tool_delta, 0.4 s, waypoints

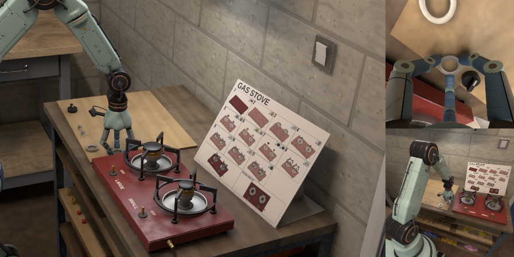R -181 963 1691, 0 100 0, 77 0 63, 35, tips 0 -25 147, 22 13 147, -23 13 146. Base. Camera 988, 3 46 89, 100 -7 0

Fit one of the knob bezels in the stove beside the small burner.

R496499436500500500485t500510496i487493495m512493496 B500500500
